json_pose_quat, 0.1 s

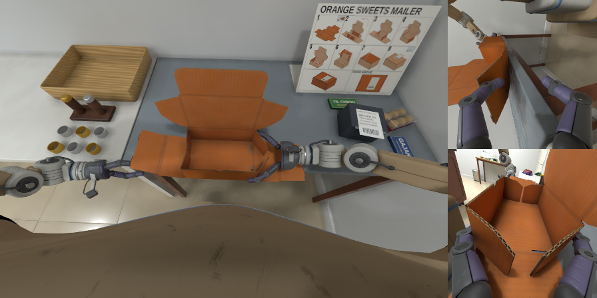R 311 -76 843, 6 97 -24, 99 -2 16, 126, tips 0 -82 140, 0 89 137. L 258 307 802, 17 -94 -31, -6 30 -95, 65, tips 0 41 142, 0 -40 143. Base. Head 3 63. Camera 83 4 1338, 45 2 -89, 4 -100 0
{"right": {"position": [0.311, -0.076, 0.843], "rotation": [0.384, -0.524, -0.587, -0.483], "gripper": 0.126, "thumb": [0.000, -0.082, 0.140], "index": [0.000, 0.089, 0.137]}, "left": {"position": [0.258, 0.307, 0.802], "rotation": [0.054, -0.074, 0.805, -0.586], "gripper": 0.065, "thumb": [0.000, 0.041, 0.142], "index": [0.000, -0.040, 0.143]}, "base": [0.000, 0.000, 0.000], "head": [0.044, 1.103]}

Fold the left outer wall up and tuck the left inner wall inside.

{"right": {"position": [0.311, -0.076, 0.842], "rotation": [0.384, -0.523, -0.587, -0.484], "thumb": [0.000, -0.073, 0.144], "index": [0.000, 0.075, 0.144]}, "left": {"position": [0.260, 0.287, 0.839], "rotation": [0.043, -0.060, 0.799, -0.597], "index": [0.000, -0.041, 0.142]}}
